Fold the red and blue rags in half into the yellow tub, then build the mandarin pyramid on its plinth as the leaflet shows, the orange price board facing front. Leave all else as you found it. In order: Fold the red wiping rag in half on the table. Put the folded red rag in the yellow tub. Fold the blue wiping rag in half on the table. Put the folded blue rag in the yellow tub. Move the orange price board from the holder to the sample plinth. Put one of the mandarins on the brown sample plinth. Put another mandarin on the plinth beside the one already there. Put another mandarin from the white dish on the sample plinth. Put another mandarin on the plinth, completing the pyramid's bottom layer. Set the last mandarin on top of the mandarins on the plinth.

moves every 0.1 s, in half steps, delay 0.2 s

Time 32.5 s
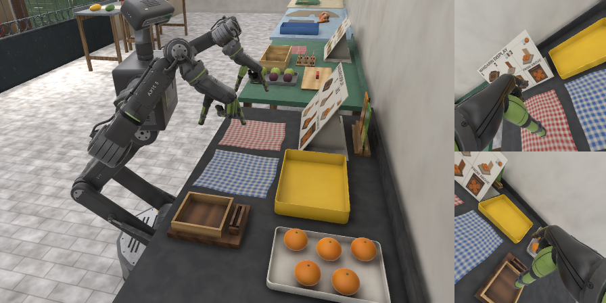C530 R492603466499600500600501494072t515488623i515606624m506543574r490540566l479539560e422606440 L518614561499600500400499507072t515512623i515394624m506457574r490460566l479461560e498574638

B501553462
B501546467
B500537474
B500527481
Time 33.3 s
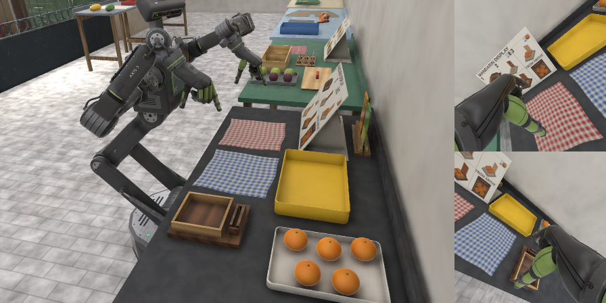C530 R476603490499600500597501476072t515488623i515606624m506543574r490540566l479539560e401607479 L519614578499600500403500525072t515512623i515394624m506457574r490460566l479461560e514574658

hold
hold
Rt500502501i500498501 L504514520497500500500t500498501i500502501
Rt500512501i500489501 L506532533496500501500t500488502i500511502
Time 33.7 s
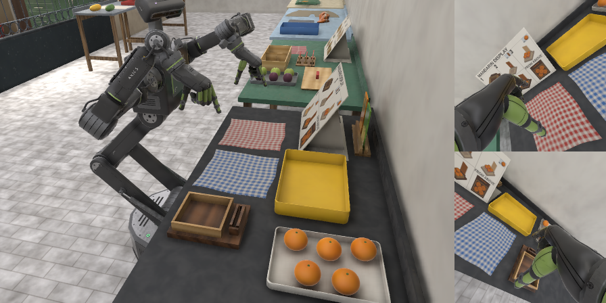C530 R476603488499600501597501476072t515488623i515606624m506543574r490540566l479539560e401606479 L518614577499600500403499524072t515512623i515394624m506457574r490460566l479461560e514574658

Ri500488501 L511550548494498502500t500488501i500512501
Rt500513501i500487500 L515562560491498502500t500487501i500510500
Ri500495500 L519570567491498502500i500505499
Rt500505498i500496500 L518572570491500502500
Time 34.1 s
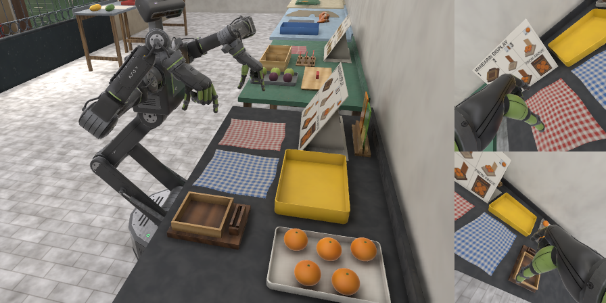C530 R476603489499600501597501476054t515499626i515594625m506543574r490540566l479539560e401606479 L520622585499600496403500524056t515502625i515407627m506457574r490460566l479461560e516578666

Rt500507500i500486500m500500499r500500499l500500499 L517572571490500503500t500498498i500503500e494552587
R498498501t500502500i500498500m501500500r500500499l501500500 L515572570490498503500t500496500i500512500m500500499r500500499l500500499e486552588
Rm500500501r499500500 L516570567491498502500t500499500i500502500m500499500r499500500l501500500e480552580
Rm500500501r500500501 L515564560493498501500t500487499i500511499m500500499r500500499l500500499e477546573
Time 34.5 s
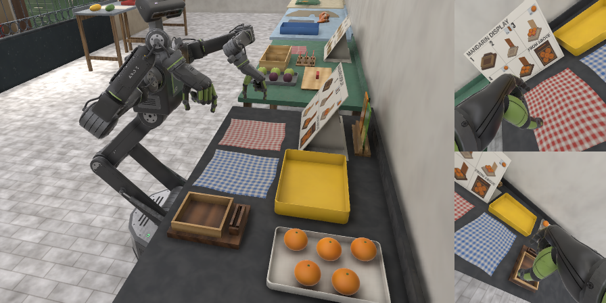C530 R476603489499600501597501476040t515507625i515582625m506543574r490540566l478539559e401606479 L525639600497599489403500523046t515495625i515412626m506457574r490460566l479461560e516591685

L511550548493498501500t500501499i500495499m500500501r500500501l500500501
L506532533i500495500
L504516517498500501500
hold
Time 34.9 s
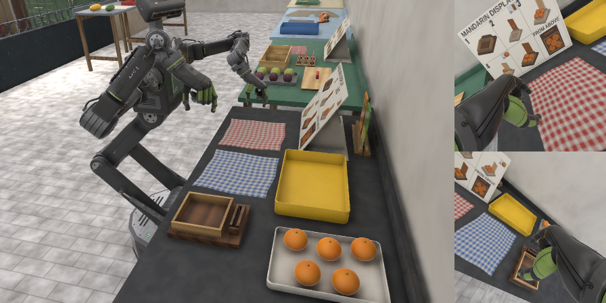C530 R476603489499600500597501476044t515506625i515587625m506543575r490540567l479539560e401607479 L528652611496599483402500522038t515489624i515417625m506456574r490460566l478461560e512601701

hold
Lr500500499
hold
hold
R498496504 L500496503
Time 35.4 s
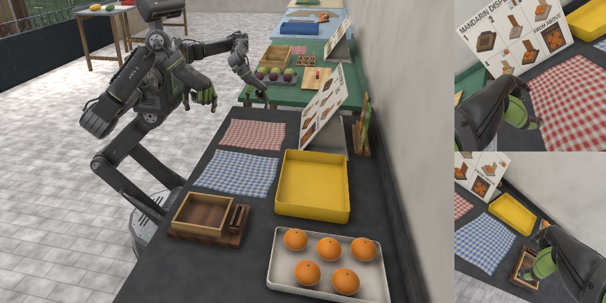C530 R476603489499600501597501476044t515506625i515587625m506543575r490540567l479539560e401607479 L528653612496598483402500522045t515494624i515412626m506456575r490460566l478461560e510602703

R498494504
hold
hold
L500498503
R500498503
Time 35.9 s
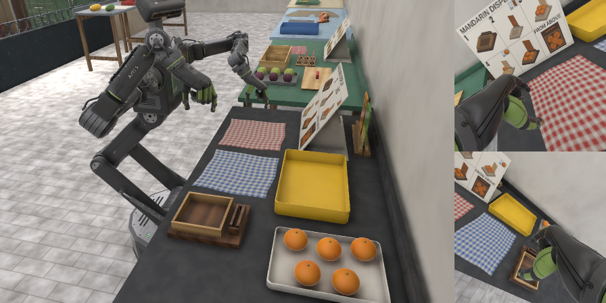C530 R476603489499600500597501476044t515506625i515587625m506543575r490540567l479539560e401606479 L528653612496598483402500522045t515494624i515412626m506456575r490460566l478461560e510602703

hold
R503500503
R507502505497498497500
R512502506495494497500
R519504505493492495500
R525508508492492493500
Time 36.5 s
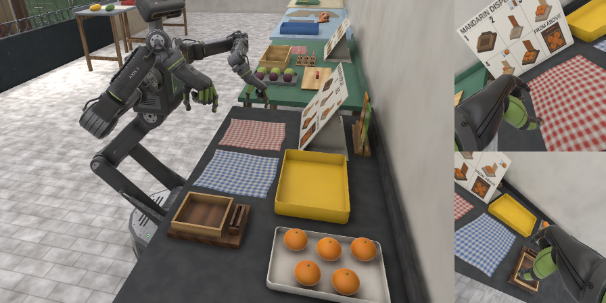C530 R477603489500600499597499478044t515506625i515587625m506543575r490540567l479539560e401607479 L528652612496598483402500522045t515494624i515412626m506456575r490460566l478461560e510602703

R530512509489488493500
R533512509488486492500
R538514513487484490500e507508497
R543516514484482487500
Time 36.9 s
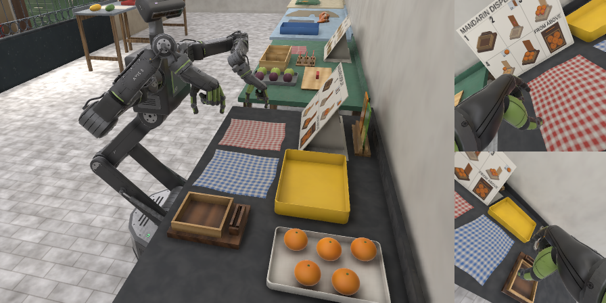C530 R483605490504600494599495484044t515506625i515587625m506543575r490540567l479539560e401606479 L528652612496598483402500522045t515494624i515412626m506456575r490460566l478461560e510602703

R547516516483480485500
R548518518480478485500
R551514518478476482500e507508499 Le498500501
R553508521474474477500
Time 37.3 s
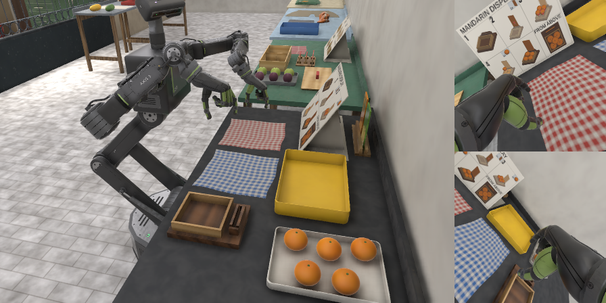C530 R494610492516597482599484501044t515506625i515587625m506543575r490540567l479539560e402607479 L528653612496598483402500522045t515494624i515412626m506456575r490460566l478461560e510602703

R556502522471472474500
R555496520467472472500e507508497
R555486520464472468500e504506499
R555476520461470465500e506506498
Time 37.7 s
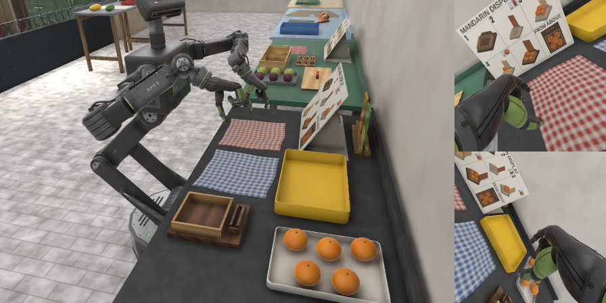C530 R506612496537588469592471526044t515506625i515587625m506543575r490540567l479539560e403608479 L528653612496598483402500522045t515494624i515412626m506456575r490460566l478461560e510602703

R552468522456470461500e504502499
R547460526450470458500e500498497
R540454530448470455500e500498500
R532448536444468453500e502500499
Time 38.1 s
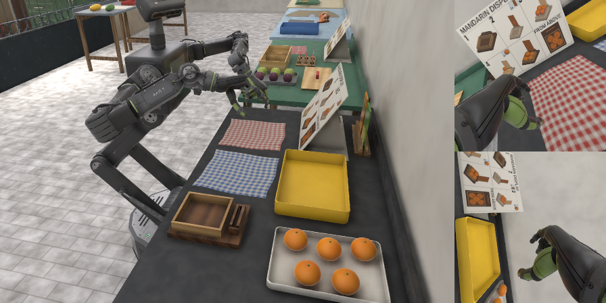C530 R519606500566561456573461556044t515506625i515587625m506543575r490540567l479539560e405610479 L528653612496598483402500522045t515494624i515412626m506456575r490460566l478461560e510602703

R522450546439468454500e504502499
R513450557437466451500e504502499
R501458568434464450500e504502499
R490468580433462449500
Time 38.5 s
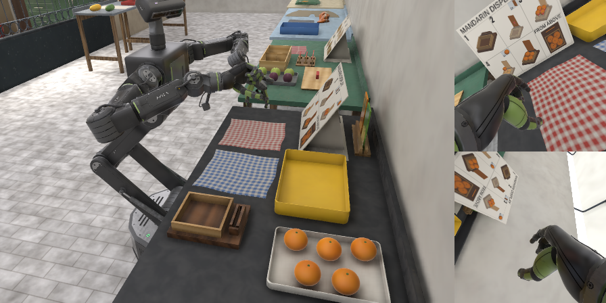C530 R527594509590513459543472586044t515506625i515587625m506543575r490540567l479539560e406610479 L528652612496598483402500522045t515494624i515412626m506456575r490460566l478461560e510602703

R476480591433460449500
R463498600430458449500
R450518607427454448500
R439540612426448447500e516506497
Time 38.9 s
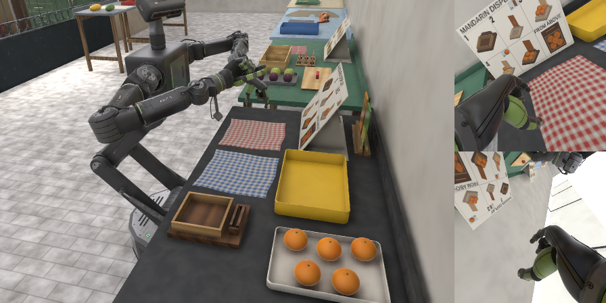C530 R523586528593463494511511599044t515506625i515587625m506543575r490540567l479539560e407611479 L528653612496598483402500522045t515494624i515412626m506456575r490460566l478461560e510602703

R429558609424446448500e520506499
R428572599427448448500e527506499
R437582587431450453500e534508498
R447584574435454455500e540508499
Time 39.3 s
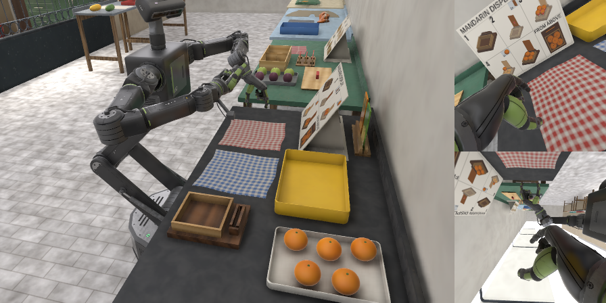C530 R508596554563443553491562578044t515506625i515587625m506543575r490540567l479539560e410612478 L528652612496598483402500522045t515494624i515412626m506456575r490460566l478461560e510602703

R457586561436458456500e544508500
R468584549439462457500e548506502
R477580539442466457500e551502505
R486576530443466456500e551496505
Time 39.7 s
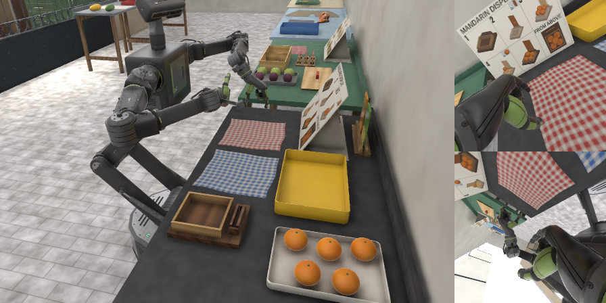C530 R495616570520464591499593537044t515506625i515587625m506543575r490540567l479539560e418614478 L528652612496598483402500522045t515494624i515412626m506456575r490460566l478461560e510602703

R494570521445468457500e548494505
R500566513445470457500e546492506
R508560507448470458500e549486509
R514554499449472459500e547480511
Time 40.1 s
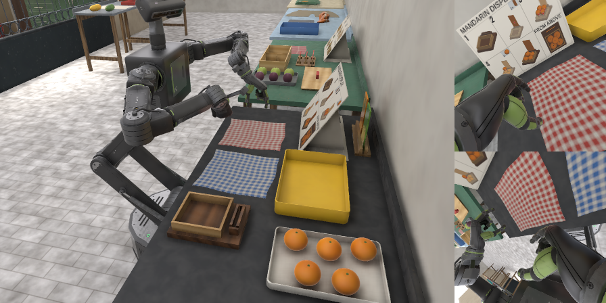C530 R491634576488503599528596500044t515506625i515587625m506543575r490540567l479539560e429614480 L528653612496598483402500522045t515494624i515412626m506456575r490460566l478461560e510602703

R519546492450474461500e542482510
R522540490453474461500e541480513
R527532486454474462500e538478513
R529524482455476464500e536478512
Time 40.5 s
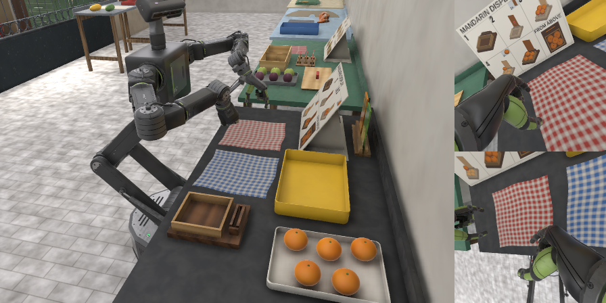C530 R495648574475545586559578477044t515506625i515587625m506543575r490540567l479539560e438610482 L528652612496598483402500522045t515494624i515412626m506456575r490460566l478461560e510602703

R532516482457478466500e534480514
R532512482461480467500e529478513
R533506484463482471500
R531498485466484471500
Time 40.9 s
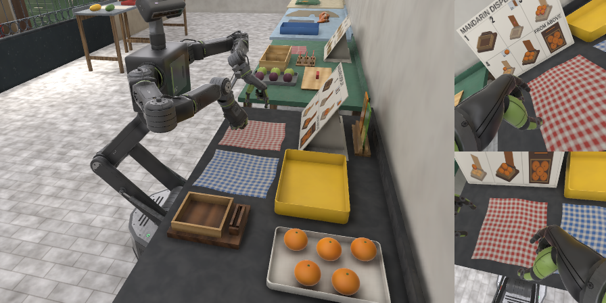C530 R502654569477576561581549469044t515506625i515587625m506543575r490540567l479539560e446606484 L528653612496598483402500522045t515494624i515412626m506456575r490460566l478461560e510602703

R530494486469486474500e520482509
R527492486471488477500e519478511
R524492488475490479500e515482509
R521492491478490482500e515486509
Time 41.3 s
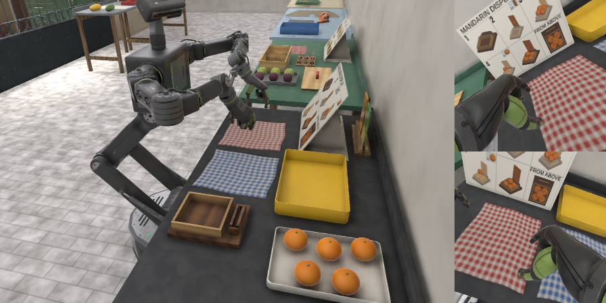C530 R510655565489592538593523471044t515506625i515587625m506543575r490540567l479539560e451602487 L528652612496598483402500522045t515494624i515412626m506456575r490460566l478461560e510602703

R518488493482490484500e511488507
R516488495484492487500e509486508
R512492496487496490500
R506494498491498492500
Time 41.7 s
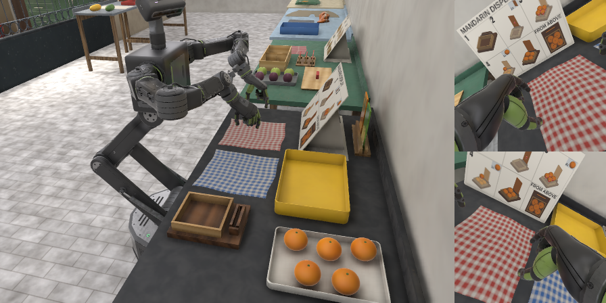C530 R515654562499597523597506476044t515506625i515587625m506543575r490540567l479539560e454598489 L528653612496598483402500522045t515494624i515412626m506456575r490460566l478461560e510602703

R502494499495498494500 L498496501
hold
R500498500
hold
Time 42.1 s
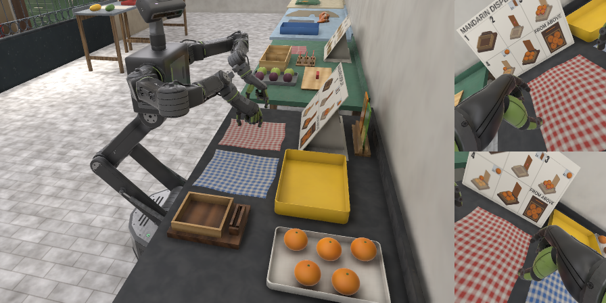C530 R517653561504598517598500478044t515506625i515587625m506543575r490540567l479539560e455597490 L528652612496598483402500522045t515494624i515412626m506456575r490460566l478461560e510602704

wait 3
R497498500
R496498498
hold
hold
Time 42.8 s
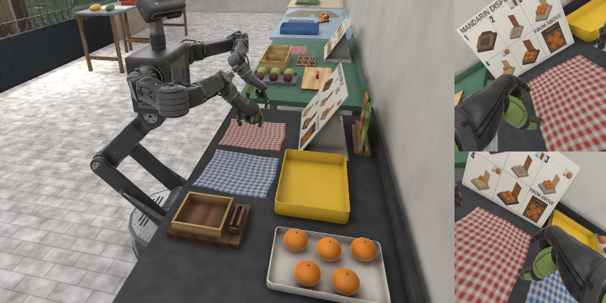C530 R517653561504598517598500478044t515506625i515587625m506543575r490540567l479539560e455597490 L528653612496598483402500522045t515494624i515412626m506456575r490460566l478461560e510602704

R500516500500498500500 L499516498
R502536499 L497536497
R502554496500498503500 L496554495500498500500
R503562497 L496562495
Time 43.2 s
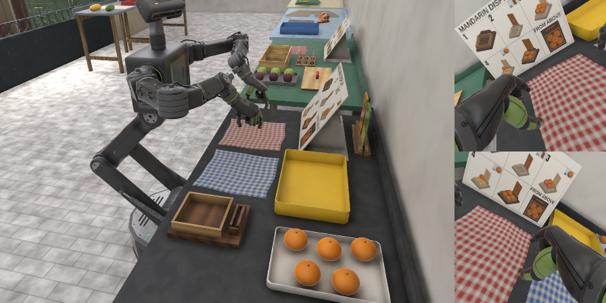C530 R517656561504598517598500479044t515506625i515587625m506543575r490540567l479539560e455598490 L528655612496598483402500522045t515494624i515412626m506456575r490460566l478461560e510603703

R502554499500498500500 L496556495500498500500e506524488
R499542498 L497544497
R499534498 L497534500
R498530501500500500500 L496530501
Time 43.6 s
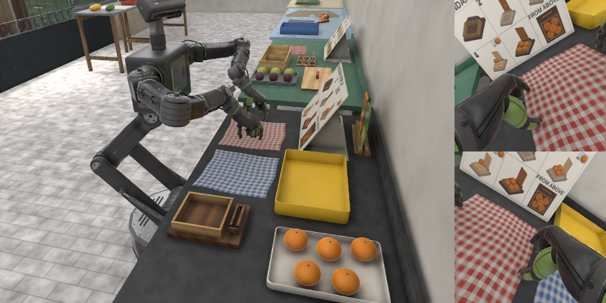C530 R518668560502599517598501480044t515506625i515587625m506543575r490540567l479539560e456604490 L528668611496598483402499520045t515494624i515412626m506456575r490460566l478461560e512610701

R498526501 L497526500
R500522500 L498522501
R500512500 L497518503
Lt500498501
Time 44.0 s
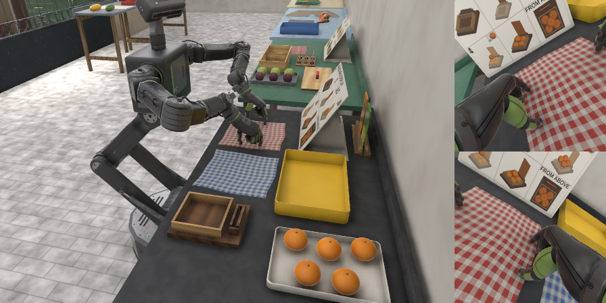C530 R517675560502599517598501480044t515506625i515587625m506543575r490540567l479539560e457608490 L528673611497598482402500520046t515495624i515413626m506456575r490460566l478461560e512614700

hold
L498518501
Rt500505500i500494500 Lt500494501i500504500
L498512501t500495500
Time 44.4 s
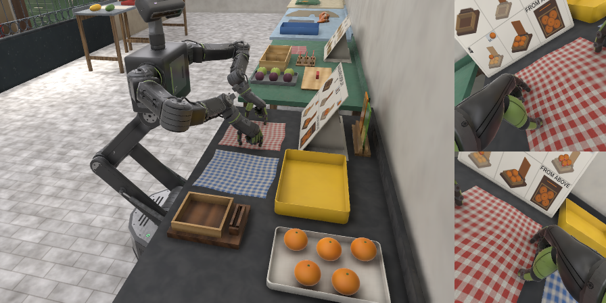C530 R518675560502598517598501480045t515506624i515587625m506543575r490540567l479539560e457609490 L528673611496598482402500520045t515495624i515413626m506456575r490460566l478461560e512614701

R499504498 L498504501i500504500
Ri500494500 Lt500496500i500505500
Lt500495500
R497504500i500494500 Li500505500
Rt499500500 Li500501500
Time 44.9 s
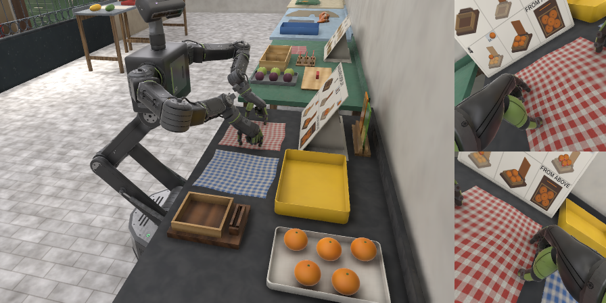C530 R518675560503598517598501480043t515506624i515585625m506543575r490540567l479539560e457609490 L528673611496598483402500520044t515494624i515414625m506456575r490460566l478461560e512614701

hold
Ri500499500 Lt500495500
Rt500507500i500493500m500500499r500500499l500500499
Rt501514500i501487499m500500497r500500497l500500497 Lt500499500
Rt500520499i501481498 L498504501t500493500i500508500m500500499l500500499
Rt500519499i501482498m500500497r500500497l501500497 Lt500486500i501514500m500500497r500500497l501500497
Rt501520498i501487498m500500497r500500497l501500498 Lt501481499i502519499
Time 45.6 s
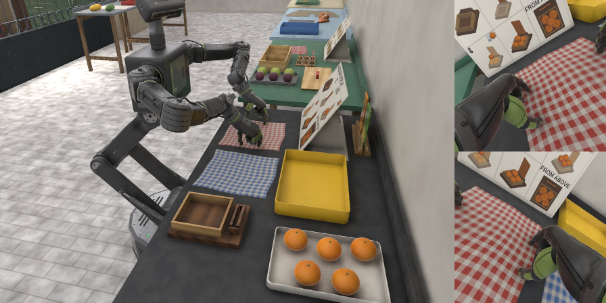C530 R518675560503598517598501480036t515509624i516577625m506543573r490540565l479539558e457609490 L528673611496598483402500520043t515493624i515414625m506456575r490460566l478461560e512614701

Rt501519497i501491498m500500497r500500497l501500498 Lt501480498i502517498m500500497r500500497l501499497
Rt501517497i501491498m500500497r500500497l500500498 Lt501480497i501515497m500500497r500500497l501500497
Rt500513497i500492498m500500497r500500497l500500498 Lt501480497i500510498m500500497r500500497l501500498
Rt500510498i500493499m500500497l500500498 Lt500483497i500509498m500500497r500500497l500500498
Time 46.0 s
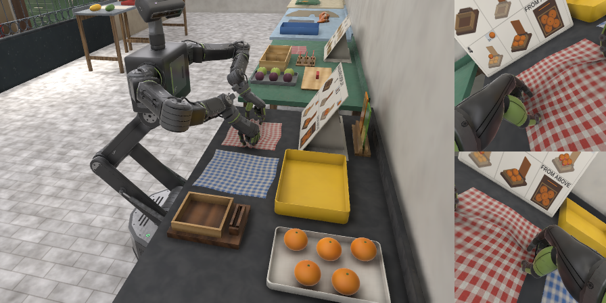C530 R517675560502598517598501480010t516527623i517559622m506543569r490540561l479539555e457609490 L527673611496598483402499520023t516482624i517433624m506456571r490460562l479460557e512614701

Rt500508499i501493499m500500497r500501498l500501498 Lt500486497i500507498m500500497r500500497l500500498
Rt500507499i501493499m500500497 Lt500489498i501507499m500500497l500500498
Rt499507499i501492498m500501498r499501498l500501499 Lt500491498i501505499m500500497r500499498l500499498
Rt499508498i501491497l500501499 Lt500493499i500505500m500500497
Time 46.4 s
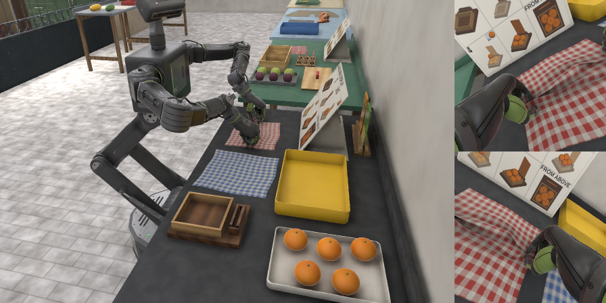C530 R518675560503598517598501480000t517537622i517555622m506543565r491540558l479540552e457609490 L528674611496598483402499520000t516465621i517443621m506456567r490460559l479460554e512614700

Rt499508498i501490497m500502499r499501499 Lt500492499i500506499m500499498l500499499
Rt500509497l500501499 Lt500492498i500507498r499499499l500499499
Ri502489496r500502499 Lt500490497i501508497m500499499
Rt500510497i502489496 Lt500490497i501508497r500499499l500499499
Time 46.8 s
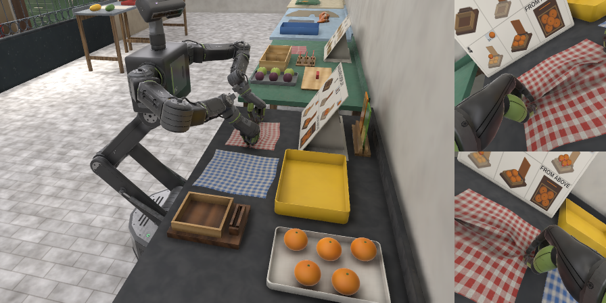C530 R518675560503598517598501480000t517538622i517553623m506545562r490541557l478541551e457609490 L528674611496598483402500520000t516463622i517446623m506456563r490459557l478459552e512614700

Lr500498499
Ri502489496 Lt500489497
Rt500511496i502488495 Li501509497
hold
Lt501489496
Li502510497
Lt501488496
hold
Lt500487496i501510496
hold
R496500501 L498498501i501511496
R496486501 L498484501t501486495i502511496
R496468501 L498470501
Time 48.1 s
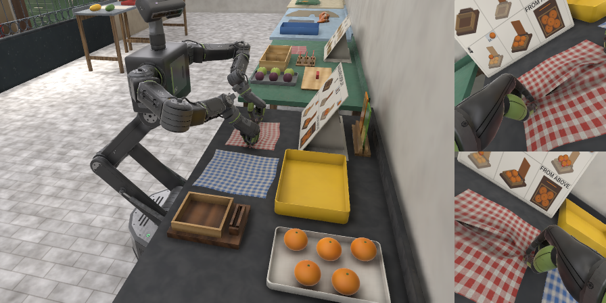C530 R518675560503598517598501480000t517538623i517553624m506545562r490543556l478542551e457609490 L528673611496598483402500520000t516462623i517447623m506455562r490457556l478458551e512614700

R497454500t500510497i502490496 L497456503i502511495
R496442501t499505499i501495499e496462498 L497444503e501464504
R497426503t499502500i501497500 L497428500
R498412501i500496499 L500414500
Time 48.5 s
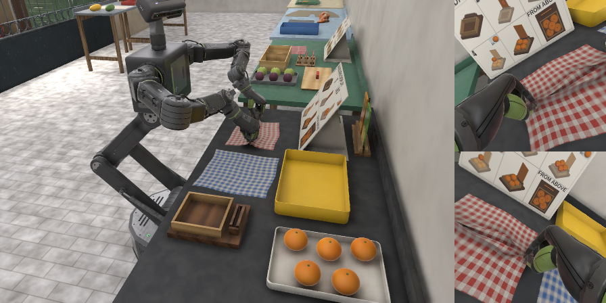C530 R518669560502598517598501480000t517538623i517553624m506545562r490543556l478542551e456606490 L528668611496598483402500520000t516462623i517448624m506455562r490457556l478458551e512611701

R498406501t499504499i500495499m500499501 L500408500
R497402500l500500501 L500406500
R497400500 L500406500e494448499
R497402503t500505499i501495498 L498406501e492444499
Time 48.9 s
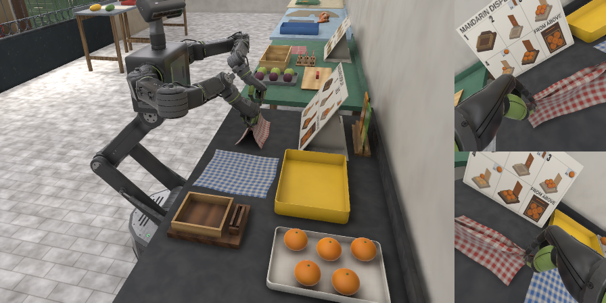C530 R518654560503599517598501480000t516537623i517552624m506545562r490543556l478542551e455596489 L528653611496598483402500520000t516462623i517447624m506455562r490457556l478458551e511601702

R497408503 L497410500
R498422501 L498424501
R498442501e494470505 L500442500
R498462501 L500464500
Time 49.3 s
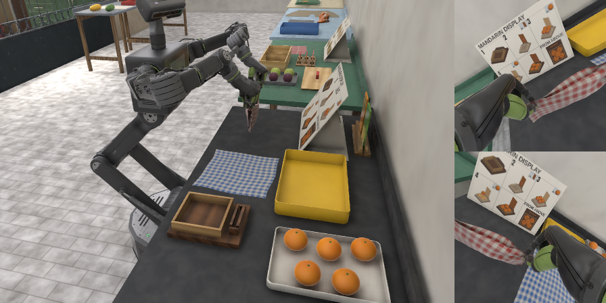C530 R518630560502599517598501480000t516538624i517552625m507545563r490543556l478542551e452586490 L528630611496598483402500520000t516462623i517447624m506455562r490457556l478458551e510590702

R498482501 L497484500
L498494501
hold
hold
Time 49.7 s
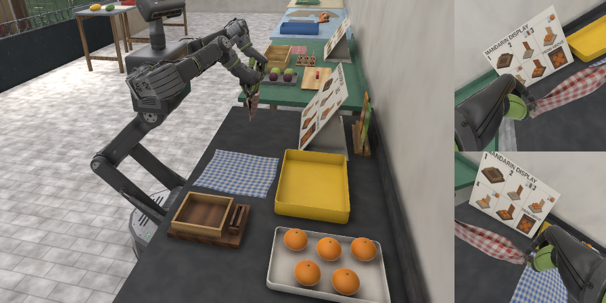C530 R518622560502599517598501480000t516538624i517552624m507545563r490543556l478542551e452582491 L528622611496598483402500521000t516462623i517447624m506455562r490457556l478458551e509586701

hold
hold
hold
hold
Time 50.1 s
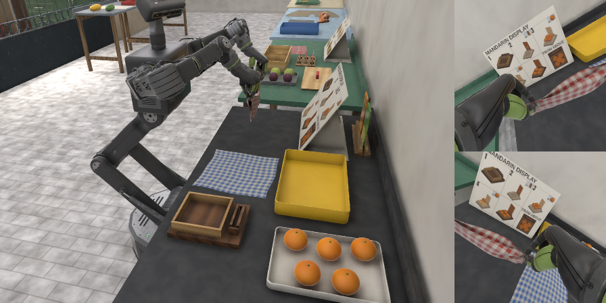C530 R518622560502599517598501480000t516538624i517552624m507545563r490543556l478542551e452582491 L528622611496598483402500520000t516462623i517447624m506455562r490457556l478458551e509586701

B500498500
B501490499
B501477498
B502464498
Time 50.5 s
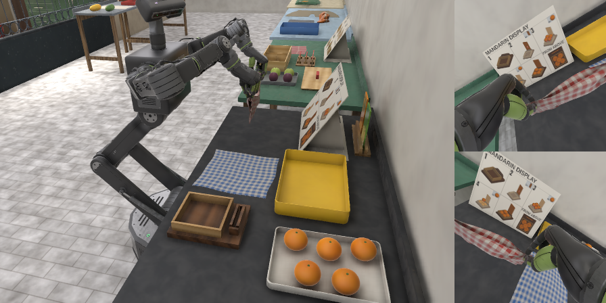C530 R518622560502599517598501480000t516538624i517552624m507545563r490543556l478542551e452582491 L528622611496598483402500520000t516462623i517447624m506455562r490457556l478458551e509586701

B503454497
B503447496
B503444496
B503445497
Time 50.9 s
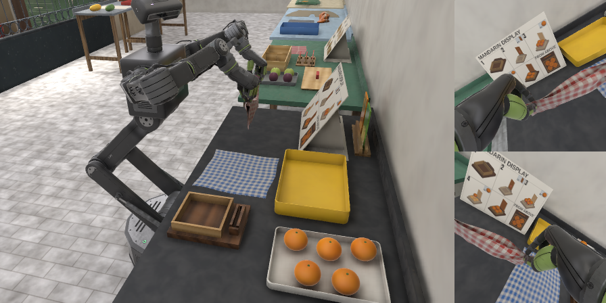C530 R515622545502599517598501479000t516538624i517552624m507545563r490543556l478542551e447582476 L525622596496598483402500521000t516462623i517447624m506455562r490457556l478458551e507586685

B502449497
B502457497
B502467497
R501496507500500500500 B501479498
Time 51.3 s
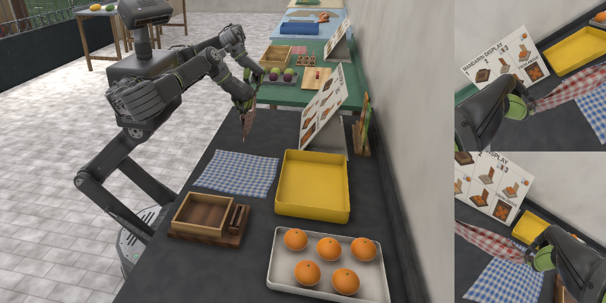C530 R510622523502599517598501479000t516538624i517552624m507545563r490543556l478542552e442582453 L521622573496598483402500522000t516462623i517447624m506455562r490457556l478458551e503586661

hold
hold
hold
hold
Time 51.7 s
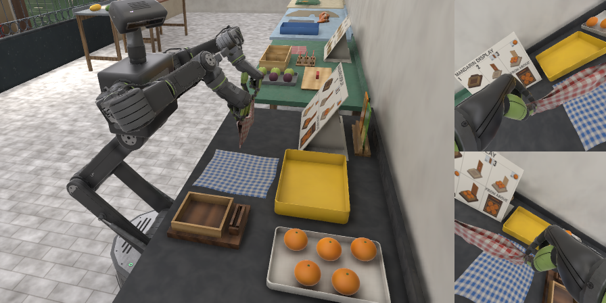C530 R507622509503598518597501478000t516538624i517552624m507545563r490543556l478542552e440582443 L518622560496599483403500523000t516462623i517447624m506455562r490457556l478458551e501587652

hold
hold
hold
hold
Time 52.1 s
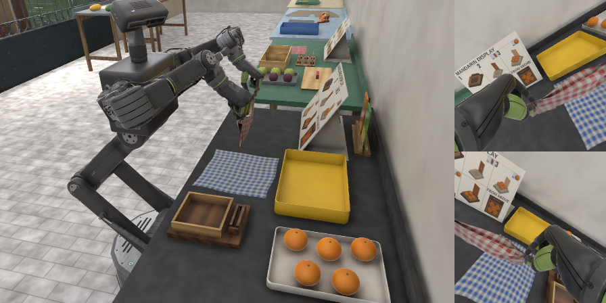C530 R507622511503598517597501478000t516538624i517552624m507545563r490543556l478542552e439582443 L518622561496598483403500523000t516462623i517447624m506455562r490457556l478458551e501586651

hold
hold
hold
hold
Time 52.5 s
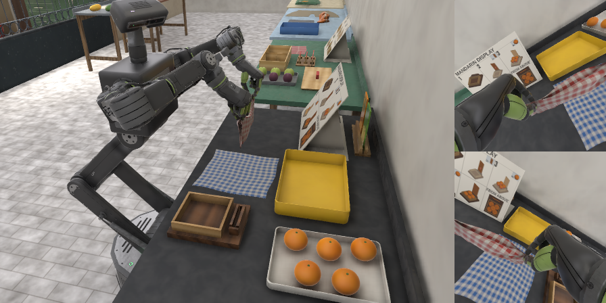C530 R507622510503598517597501478000t516538624i517552624m507545563r490543556l478542551e439582443 L518622561496598483403500523000t516462623i517447624m506455562r490457556l478458551e501586651

hold
hold
hold
R514500486499500496500 L514500486499500496500
R533502471498500494500 L533502471498500491500
